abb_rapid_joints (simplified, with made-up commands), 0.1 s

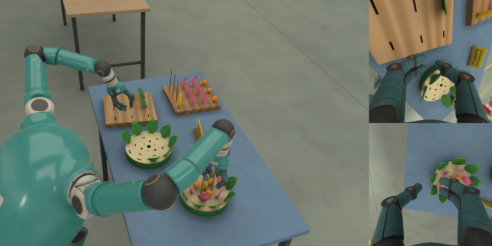R joints 16 132 21 91 129 -91 -71, 458 -401 1027, 0 -1 -100, 0 100 -1, 34, tips 0 -26 146, 12 25 147, -12 25 147. L joints 118 101 -85 124 -86 57 14, 512 275 889, 38 -23 -90, 71 -54 44, 17, tips 0 17 146, 12 -17 147, -12 -16 147. Torso joints 351. Base. Camera -216 -983 2024, 50 57 -65, 79 -61 8
T_ROB_R: MoveAbsJ [15.7,132.1,20.9,91.0,128.6,-91.5,-71.1], v10, fine, tool0;
T_ROB_R: g_MoveTo 33.8;
T_ROB_R: Set_thumb [0.0,-26.0,145.7];
T_ROB_R: Set_index [11.5,24.9,146.7];
T_ROB_R: Set_middle [-11.5,24.9,146.7];
T_ROB_L: MoveAbsJ [117.8,101.3,-85.3,123.6,-86.0,57.2,13.8], v10, fine, tool0;
T_ROB_L: g_MoveTo 17.0;
T_ROB_L: Set_thumb [0.0,17.5,145.8];
T_ROB_L: Set_index [11.5,-16.8,147.0];
T_ROB_L: Set_middle [-11.5,-16.5,146.6];
Set_torso [350.8];
Set_base [0.0,0.0,0.0];

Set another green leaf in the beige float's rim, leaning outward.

T_ROB_R: MoveAbsJ [15.7,132.2,20.9,91.0,128.6,-91.5,-71.1], v10, fine, tool0;
T_ROB_R: g_MoveTo 33.5;
T_ROB_R: Set_thumb [0.0,-25.9,145.8];
T_ROB_R: Set_index [11.5,24.7,146.7];
T_ROB_R: Set_middle [-11.5,24.7,146.7];
T_ROB_L: MoveAbsJ [114.6,101.7,-85.2,114.7,-84.6,52.0,8.3], v400, fine, tool0;
T_ROB_L: g_MoveTo 17.2;
T_ROB_L: Set_thumb [0.0,18.1,146.0];
T_ROB_L: Set_index [11.5,-16.9,147.0];
T_ROB_L: Set_middle [-11.5,-16.6,146.6];
